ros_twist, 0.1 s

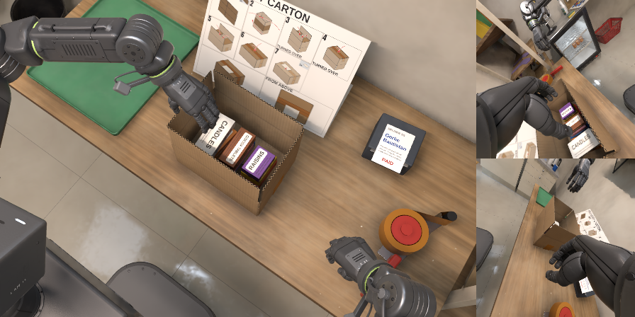R 414 -346 273, 0 1 -100, 42 91 0, 12, tips 13 27 104, 18 52 105, 3 52 105, -10 52 102, -23 54 92. L 474 51 322, 0 0 -100, -5 100 0, 60, tips 13 -2 105, 18 -75 105, 3 -75 106, -11 -76 102, -23 -78 91. Base. Camera 192 -275 1182, 29 21 -93, 59 -81 0

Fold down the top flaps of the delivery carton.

right_twist: {linear: {x: -0.003, y: -0.003, z: -0.080}, angular: {x: 0.00, y: 0.00, z: 0.00}}
right_gripper: {position: 0.012}
right_thumb: {thumb_x: 0.000, thumb_y: 0.000, thumb_z: 0.000}
right_index: {index_x: 0.000, index_y: 0.000, index_z: 0.000}
right_middle: {middle_x: 0.000, middle_y: 0.000, middle_z: 0.000}
right_ring: {ring_x: 0.000, ring_y: 0.000, ring_z: 0.000}
right_little: {little_x: 0.000, little_y: 0.000, little_z: 0.000}
left_twist: {linear: {x: -0.003, y: -0.003, z: -0.089}, angular: {x: 0.00, y: 0.00, z: 0.00}}
left_gripper: {position: 0.060}
left_thumb: {thumb_x: 0.000, thumb_y: 0.000, thumb_z: 0.000}
left_index: {index_x: 0.000, index_y: 0.000, index_z: 0.000}
left_middle: {middle_x: 0.000, middle_y: 0.000, middle_z: 0.000}
left_ring: {ring_x: 0.000, ring_y: 0.000, ring_z: 0.000}
left_little: {little_x: 0.000, little_y: 0.000, little_z: 0.000}
cmd_vel: {linear: {x: 0.000, y: 0.000}, angular: {z: 0.00}}
